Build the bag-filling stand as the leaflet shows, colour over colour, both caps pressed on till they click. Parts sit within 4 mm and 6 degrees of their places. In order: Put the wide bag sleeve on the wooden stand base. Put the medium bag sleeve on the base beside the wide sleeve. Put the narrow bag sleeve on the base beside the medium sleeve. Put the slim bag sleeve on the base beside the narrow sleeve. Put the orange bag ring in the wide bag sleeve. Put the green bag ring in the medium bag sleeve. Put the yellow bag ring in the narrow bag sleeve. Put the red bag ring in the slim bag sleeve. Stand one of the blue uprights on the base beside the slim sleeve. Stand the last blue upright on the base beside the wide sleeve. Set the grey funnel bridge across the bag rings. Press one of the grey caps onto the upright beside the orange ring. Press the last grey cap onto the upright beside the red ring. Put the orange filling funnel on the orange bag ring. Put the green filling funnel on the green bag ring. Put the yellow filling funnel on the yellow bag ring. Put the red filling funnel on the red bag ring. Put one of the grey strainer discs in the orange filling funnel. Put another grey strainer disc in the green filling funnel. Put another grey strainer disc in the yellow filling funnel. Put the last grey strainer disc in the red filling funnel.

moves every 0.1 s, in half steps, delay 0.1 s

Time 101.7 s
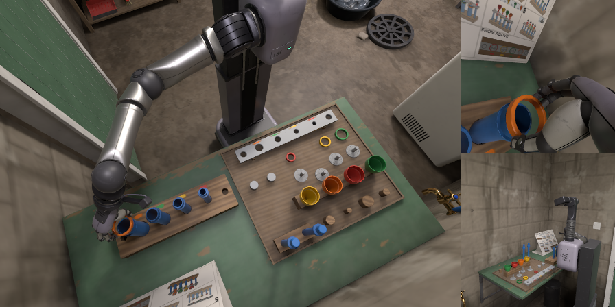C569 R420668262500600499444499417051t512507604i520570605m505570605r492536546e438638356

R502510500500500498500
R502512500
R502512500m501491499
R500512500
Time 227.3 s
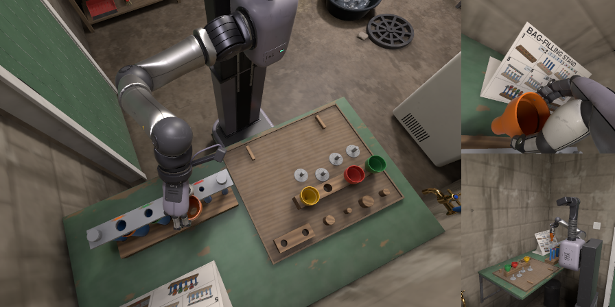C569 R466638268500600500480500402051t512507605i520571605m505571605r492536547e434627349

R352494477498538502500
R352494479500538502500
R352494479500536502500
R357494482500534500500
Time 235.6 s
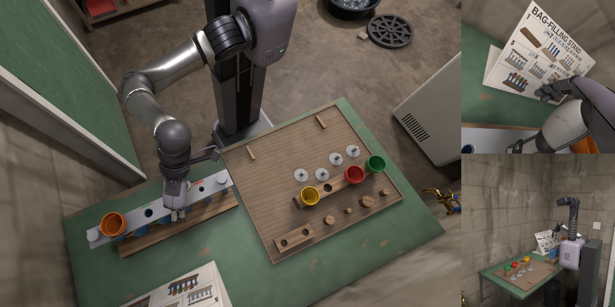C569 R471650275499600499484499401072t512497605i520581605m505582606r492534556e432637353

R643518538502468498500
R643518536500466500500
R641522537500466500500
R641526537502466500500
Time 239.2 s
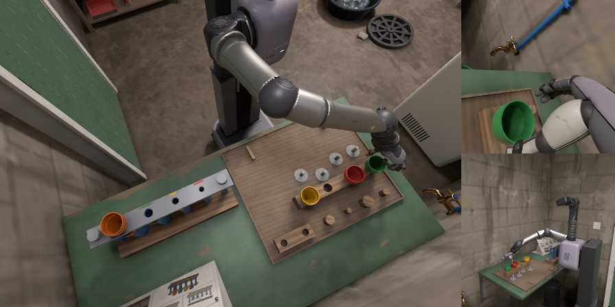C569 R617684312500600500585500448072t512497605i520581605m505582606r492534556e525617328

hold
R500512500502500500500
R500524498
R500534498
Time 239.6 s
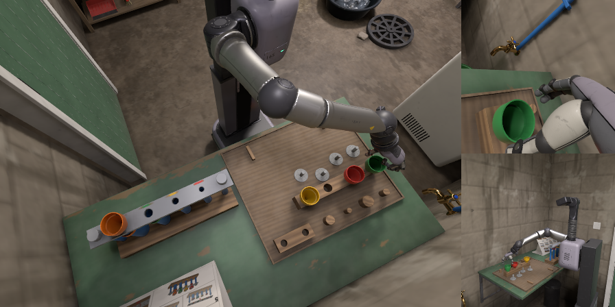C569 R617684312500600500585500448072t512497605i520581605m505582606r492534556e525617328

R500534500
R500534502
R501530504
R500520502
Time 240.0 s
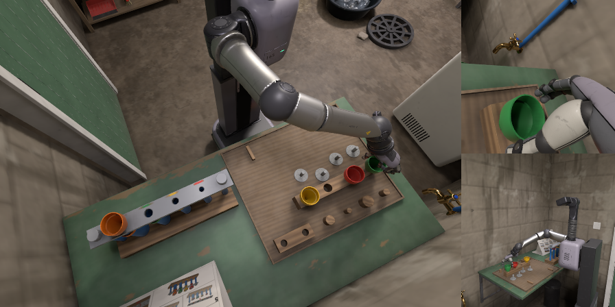C569 R617690312500600501585500448072t512497605i520581605m505582606r492534556e526620328

hold
R500502502
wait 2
Rt501505500i500495500m500496500
hold
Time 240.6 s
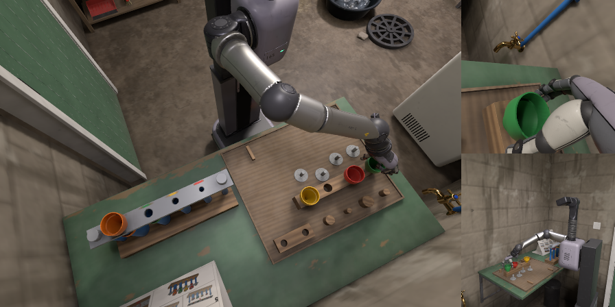C569 R617692312500600501585500448072t512497605i520581605m505582606r492534556e526621328

Rm500496500
Rt500504500i500496500m500495500
Rt500505500i500495500
Rm500495500
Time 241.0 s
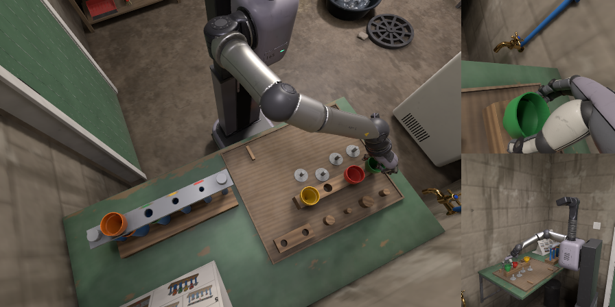C569 R617692312500600501585500448060t513503605i520575605m505576606r492534556e526621328

Rt500504500i500495500m500495500
Rt500499500i500501500m500495500
Ri500501500m500498500
Rt500507500i500497500m500498499r500500499
Rt501515499i500493500m500495499r500500498
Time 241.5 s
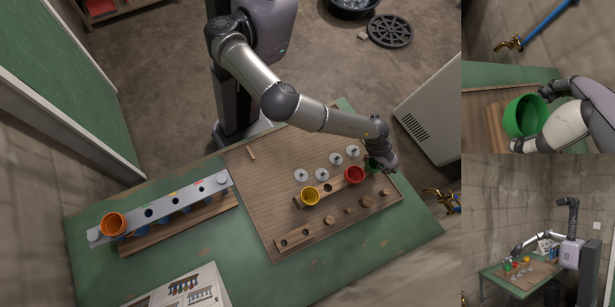C569 R617692312500600501585500448056t513504605i520573605m505571606r492534556e526621328

Rt501520498i500491499m500492498r500500497
R500488502i499491500
R500468502t501518498i499490499m500490498r500500498
R500446502r500500498e489478498
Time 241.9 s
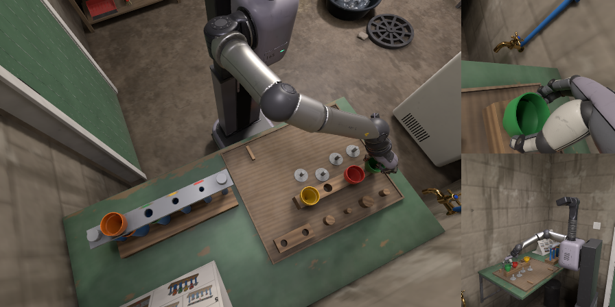C569 R617692312500600501585500448052t513507604i520572605m505571605r492534553e526621328

R498432502r500500498e483472498
R497420503e481466498
R492402502500502500500r500500498e478454501
R475390497500506500500e465446497
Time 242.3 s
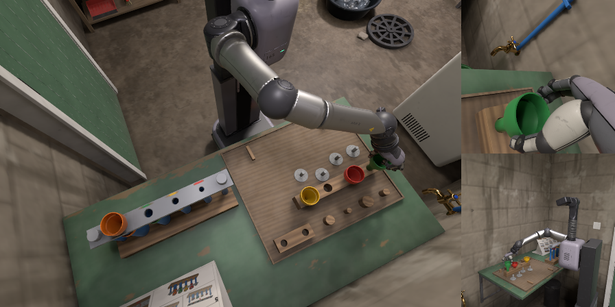C569 R617683312500600501585500448052t513507604i520572605m505571605r492534551e524617328

R449386493500512500500
R419398485500518500500t500519498m500491499r500501498
R391422477500526500500
R373444472500530502500e388450492
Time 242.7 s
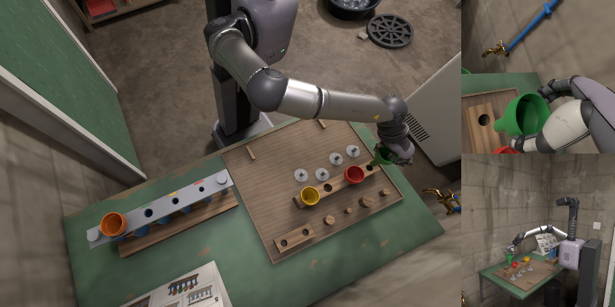C569 R610665310500600501582500443052t513507604i520572605m505571605r492534549e516607327

R363456471500532502500e380462493
R361462471500532502500r500501499e377470500
R359464471500534500500e377478506
R359464471500534500500e378486512
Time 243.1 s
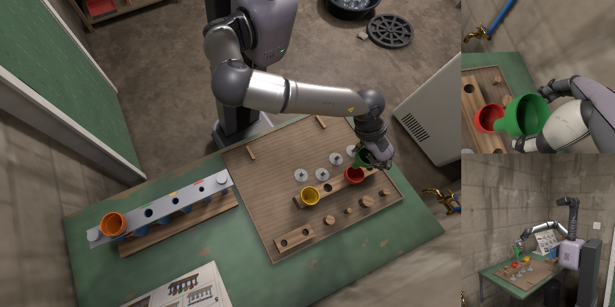C569 R589657305500600500571500430052t512507604i520572605m505571605r492535548e497599326

R361462471500534502500e379494518
R361462471500534502500
R361462471500534502500
R361464471500534502500
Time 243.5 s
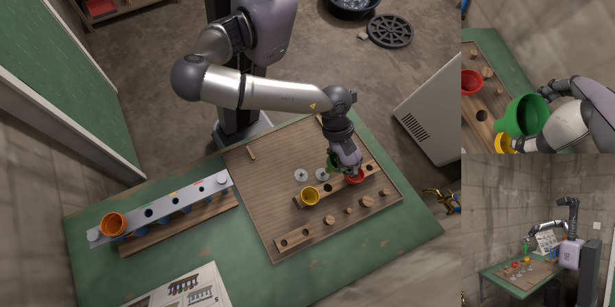C569 R566651300501600500557500418052t512507604i520572605m505571605r492536547e477597329

R361464471500532502500e391530536
R361464471500532502500t502519498
R360464469500532502500
R362462469500534502500
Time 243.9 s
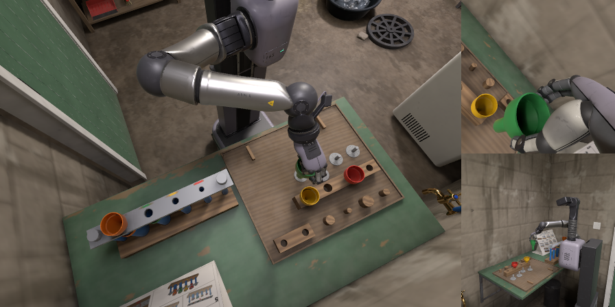C569 R543645295501600500541500409052t512507604i520572605m505571605r492536547e459601334

R362464469500534502500
R360464469500534502500
R360464469500534502500
R360470469500534502500
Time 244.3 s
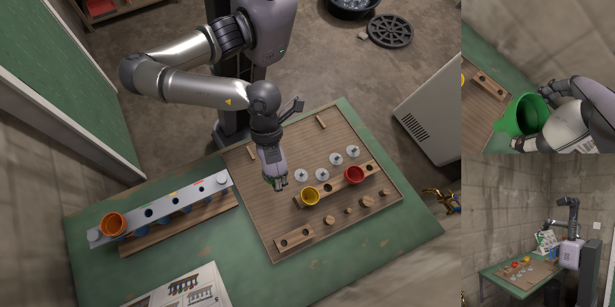C569 R520638290501600500523500403052t513507604i520572605m505571605r492536547e445609341

R358480468500534502500
R358490468500534502500
R355496466500536502500
R355500466500536502500
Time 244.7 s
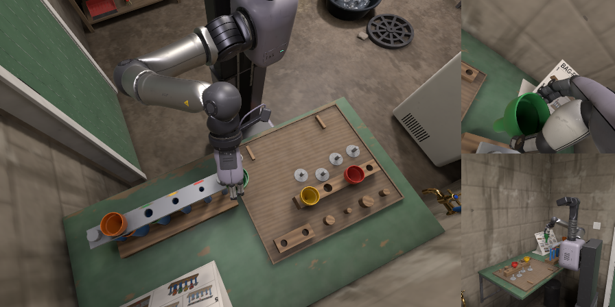C569 R497634284501600500504500400052t513507604i520572605m505571605r492536547e437620346

R355504466500536502500
R356508468500536502500
R356510468500536502500e484538522
R356510468500534502500e486526521
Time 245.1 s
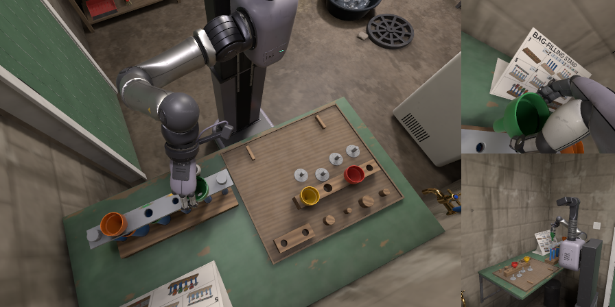C569 R473635279501600500485500401052t513507604i520572605m505571605r492536547e433630350

R356512468500534502500
R366514470500532502500
R386518474500528502500
R414526480500522502500
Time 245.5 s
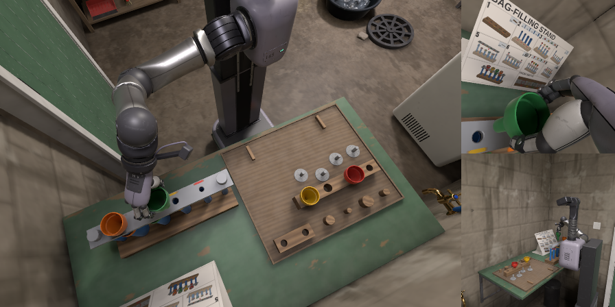C569 R450637273502600500466501406052t513507604i520572605m505571605r492536547e432634353

R444534488
R470534494500508502500
R487522499
hold
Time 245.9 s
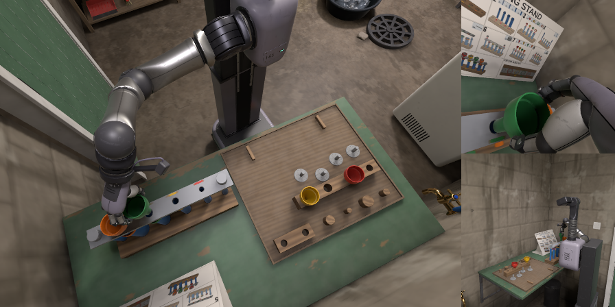C569 R439642271501600500458501409052t513507604i520572605m505571605r492536547e431636354

hold
hold
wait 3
R504498499
hold
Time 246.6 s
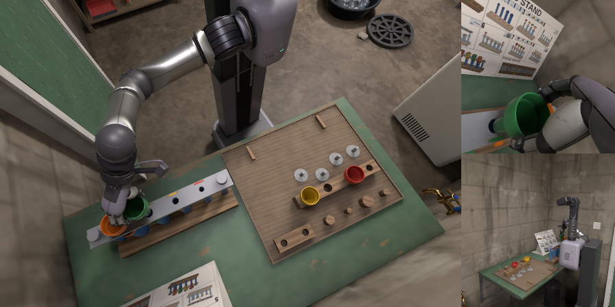C569 R438643271501600501457501410052t513507604i520572605m505571605r492536547e431637355

hold
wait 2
R502502502
R502506502500500498500
R502510502
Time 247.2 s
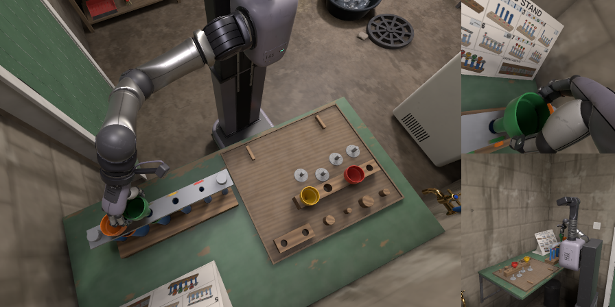C569 R438643270501600500457501410052t513507604i520572605m505571605r492536547e431637355

R502512500
R502512500
R502514502
R502514502
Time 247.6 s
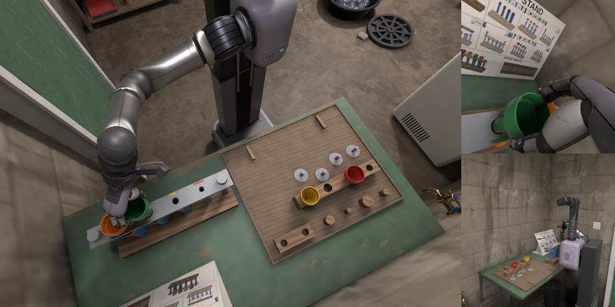C569 R438645270502600500457501410052t513507604i520572605m505571605r492536547e431638355

R502514502
R502512502
R502514502
R502514502
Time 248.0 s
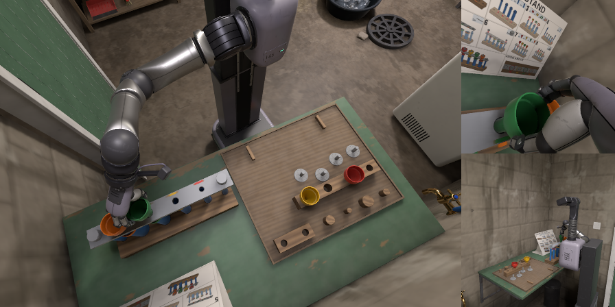C569 R438648270502600500457501410052t513507604i520572605m505571605r492536547e431639356

R502514500
R502512500
R502512502
R502512502
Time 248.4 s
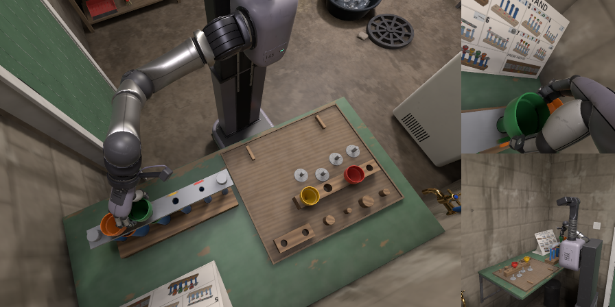C569 R438650270502600500457501410052t513507604i520572605m505571605r492536547e430640357

R502514502
R502514502
R502514502
R502514502
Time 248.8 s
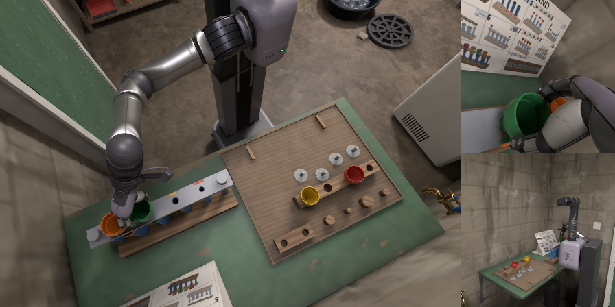C569 R438653270502600500457501410052t513507604i520572605m505571605r492536547e430641358

R502514500
R502514500
R502512500
R502510502
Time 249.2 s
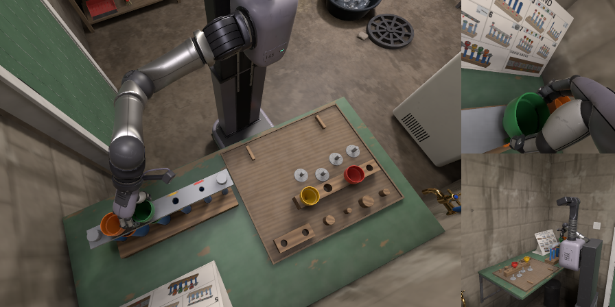C569 R438655270501600500457501410052t513507604i520572605m505571605r492536547e430642358

hold
hold
hold
hold
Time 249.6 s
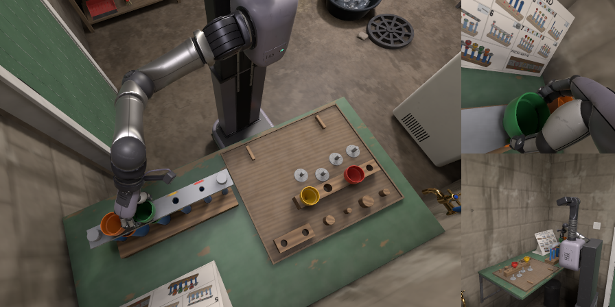C569 R438657270502600500457501410055t512505604i520573606m505572605r492536547e430642359

Rt501509500i500495500m499495500
R502498500t499500500i500500501m500499500
Rt500498500i500502500m500501500
Rt500498500i500503500m500503500
Rt500497500i500504500m500504500
R502498502t500493500i500507500m500508500r500499502
Ri500506500m500507500r500499504
Rr500500505
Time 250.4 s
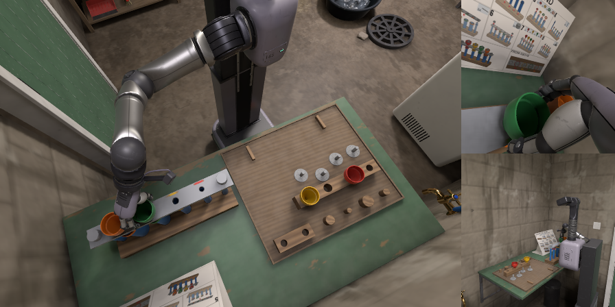C569 R438657270502600500457501410065t513500605i520578605m505578606r492535548e430642358

Rr500499505
R502486502r500499504
R503464503r500499503
R513446503500498500500r500500502
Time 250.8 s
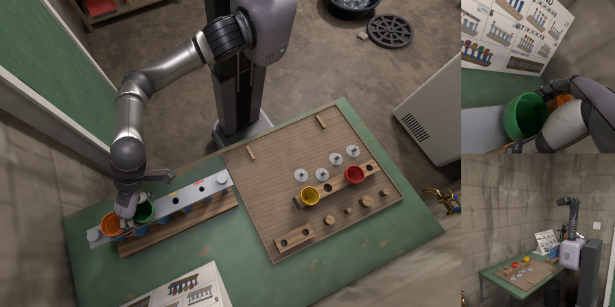C569 R438656270502600500457501410071t513497604i520581605m505581605r492534554e430642358

R532438505500494500500
R563450509500486500500
R595472514500478500500
R620494517500470502500
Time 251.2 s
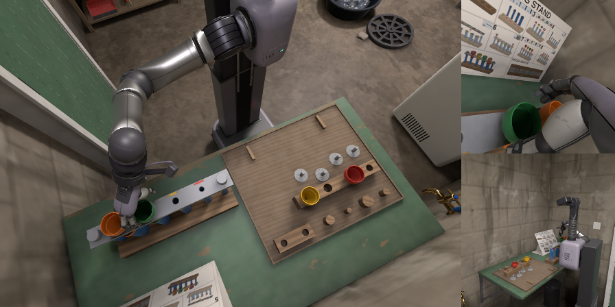C569 R444647271502600500461501408071t513497604i520581605m505581605r492534555e431639356

R633508518500468502500
R637516519500466500500
R639520519500466500500
R639522519500466498500
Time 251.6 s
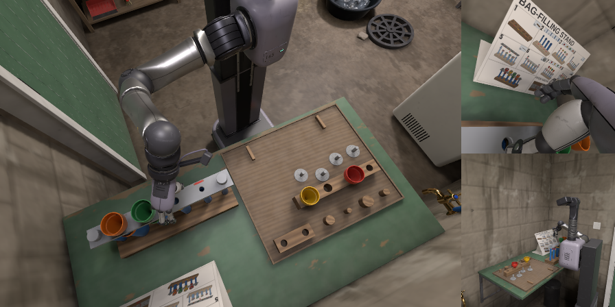C569 R465648274501600500478500402071t513497604i520581605m505581605r492534555e431636354

R639522519500466500500
R639522519500466500500
R640522521500466500500
R638528521500468498500
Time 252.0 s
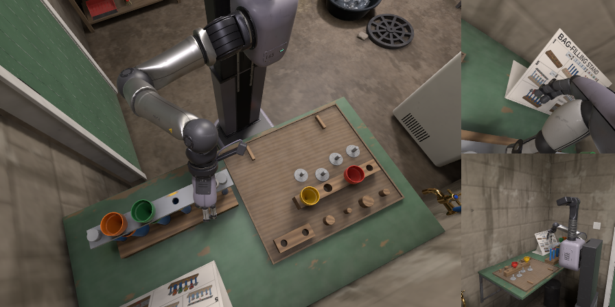C569 R488652276500600500497500400071t513497604i520581605m505581605r492534555e434630350

R635536520500468498500
R631544518500468498500
R629550519500468500500
R629554517500468500500
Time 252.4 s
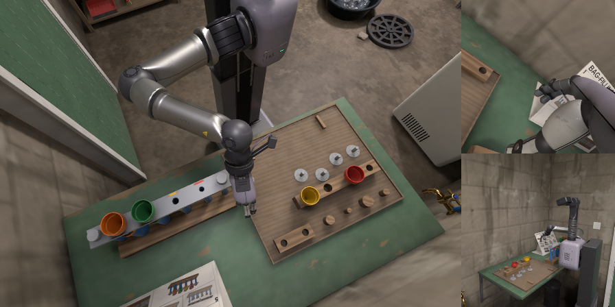C569 R510658279500600500515500401071t513497604i520581605m505581605r492534555e440621343

R629556517500468500500
R629556517500470498500
R629556517500470498500e585474449
R629554517500470498500e593486449
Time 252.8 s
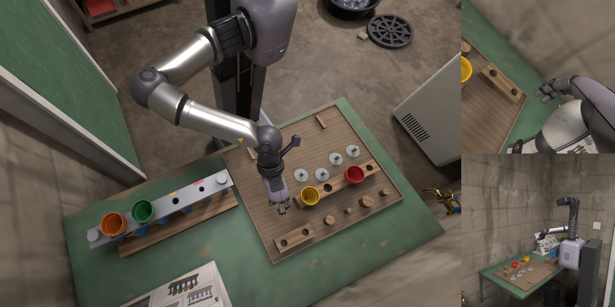C569 R530667282499600500532501405071t513497604i520581605m505581605r492534555e452613334

R627554517500468498500
R616550516500472498500
R597546514498476498500
R572542511498482498500
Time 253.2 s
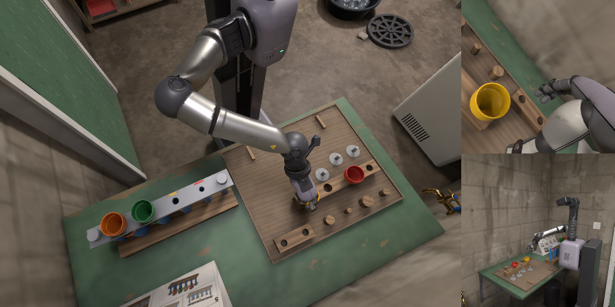C569 R550676285500600501548501412071t513497604i520581605m505581605r492534555e467611326

R551542507498488500500
R532534505500492500500
hold
R507508503
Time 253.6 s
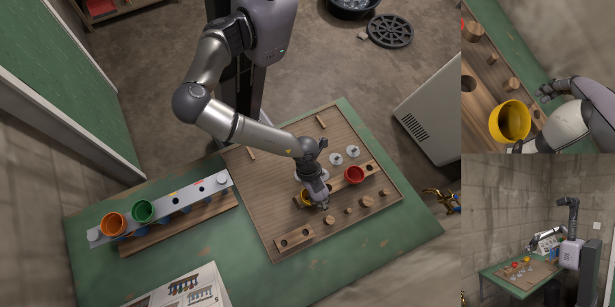C569 R559683285500600500554501416071t513497604i520581605m505581605r492534555e477612323

hold
hold
R501516504498500498500
R501534504
R499546504
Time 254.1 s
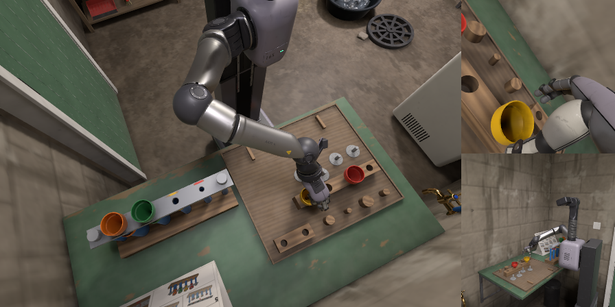C569 R559684286500600500554500416071t513497604i520581605m505581605r492534555e478613322

R498546502
R500532502
hold
hold
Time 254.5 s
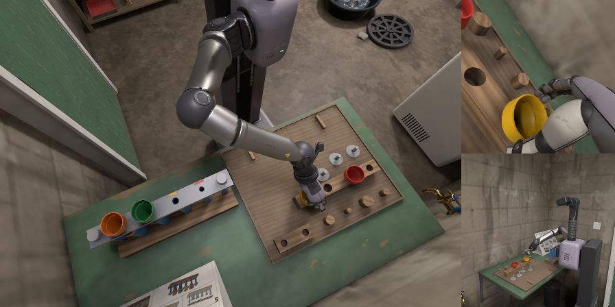C569 R559691286500600500554500416071t513497604i520581605m505581605r492534555e479616321

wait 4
R498498502
hold
hold
hold
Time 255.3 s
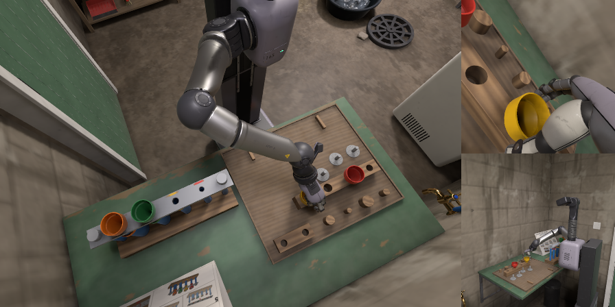C569 R559692286500600500554500416071t513497604i520581605m505581605r492534555e479616321

hold
Rt500505500i500495500m500495500
hold
Rt500505500i500495500
Rt500505500i500495500m500495500
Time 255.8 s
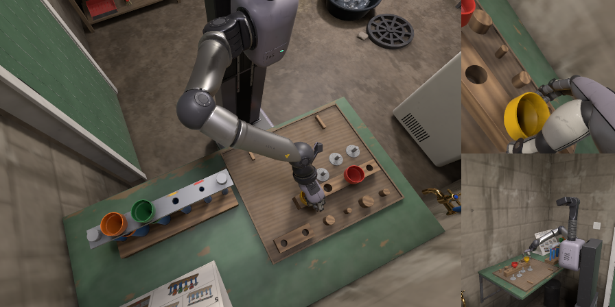C569 R559692286500600500554500416063t513501604i520577605m505577605r492534555e479616321

Rt500505500i500495500m500495500
Rt500505500i500495500m500495500
Rt500501500i500499500m500495500
Rt500501500m500499500
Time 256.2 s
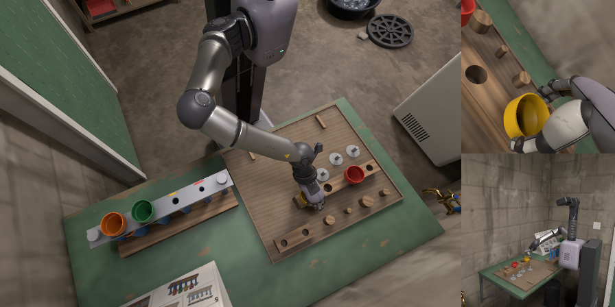C569 R559692286500600500554499416055t513505604i520572605m505572606r492534555e479616321

Rt500508500i500496500m500497499
Rt500515499i499493500m500495499r500500497
Rt501519499i499491500m500492499
Rm500492499
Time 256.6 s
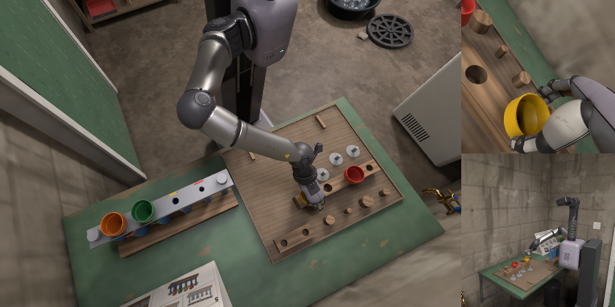C569 R559692286500600500554499416053t513506604i520572605m505571605r492534554e479616321

R500488502t501519498i499490499m500490498r500500498
R500470502t501518498r500500498e491492504
R500450502r500500498e487484507
R503438503e485482507
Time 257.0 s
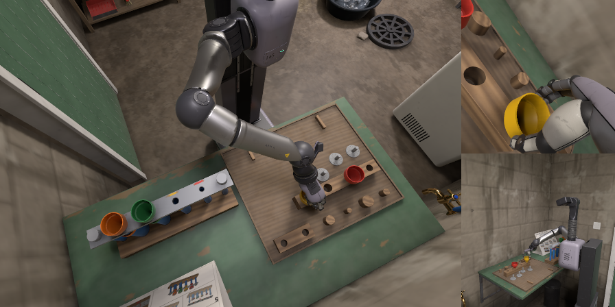C569 R558690286500600500554500416052t513507605i520571605m505571605r492534551e478615322

R498426502r500500498e482476510
R489414498500504500500e477466515
R467410491500510500500e460468521
R437412481500516500500m500491499r500501498e440476527
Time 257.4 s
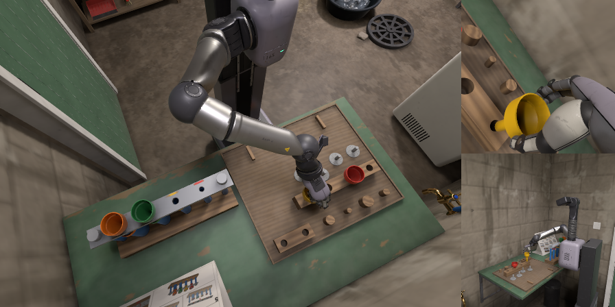C569 R558678285501600500553499415052t513507605i520571605m505571605r492534549e475612323

R409418475500522500500e423488533
R394424472500526500500e418498536
R387426471500528502500
R386428474500528502500r499501499
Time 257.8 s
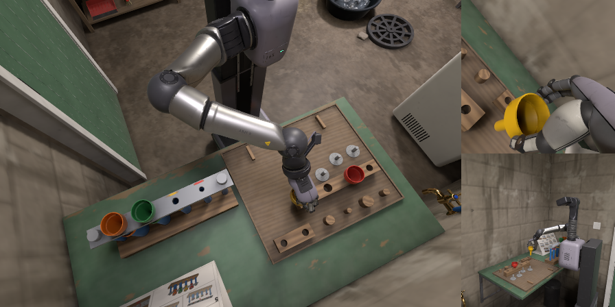C569 R543665281501600499542499409052t513507605i520571605m505571605r492535547e464609328

R385428478500528502500
R383428480500528500500
R382430485500530500500
R381430487500530500500
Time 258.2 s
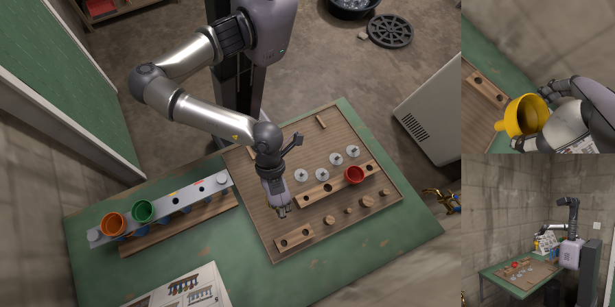C569 R524653277501600499528499404052t513507605i520571605m505571605r491536546e452610335

R379432490500530502500
R378436494500530502500
R374448497500532502500
R369464500500532502500
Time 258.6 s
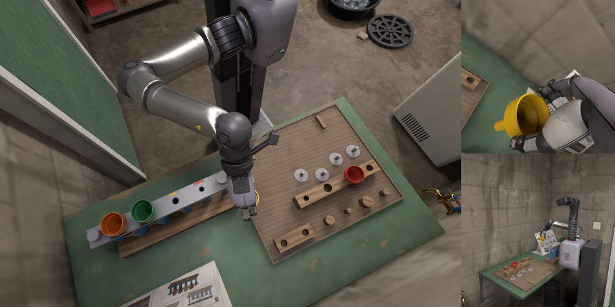C569 R501641275501600499509499400052t513507605i520571605m505571605r491536546e440617343

R364478503500534502500
R362486508500534502500
R364490513500534502500
R367490517498532502500
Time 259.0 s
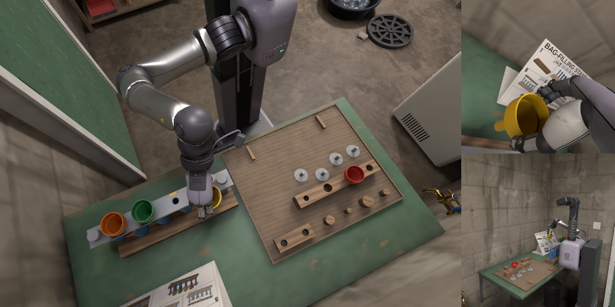C569 R481638275501600500492500400052t513507605i520571605m505571605r491536546e435625348

R377496519498530502500e479556533
R395502517500526502500
R421514515500520502500
R449526511500514502500
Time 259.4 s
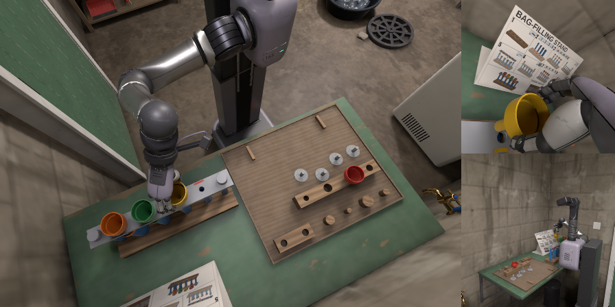C569 R460639278501600499475499403052t513507605i520571605m505571605r491536546e431636354

R473528506
R488520503
hold
hold
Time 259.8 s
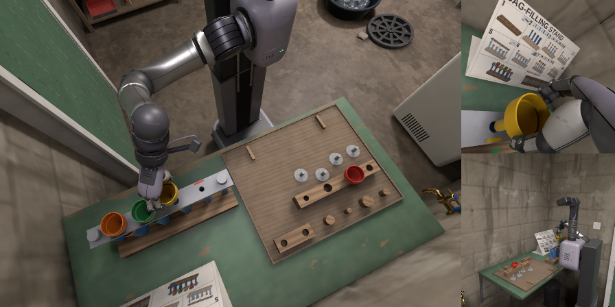C569 R456642279500600499472499404052t513507605i520571605m505571605r491536546e431639356

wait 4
R504498501
hold
hold
hold
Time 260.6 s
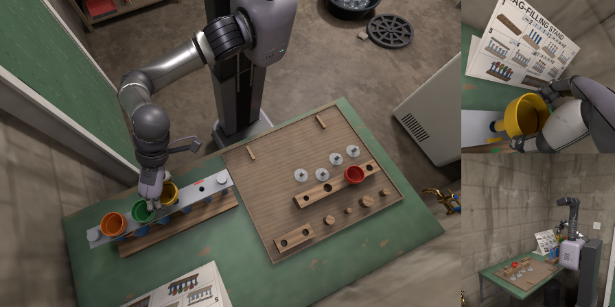C569 R457643279500600499472499404052t513507605i520571605m505571605r491536546e430640356

hold
R502500500
R502506500
R502510498502500500500
R503512497
R503512497
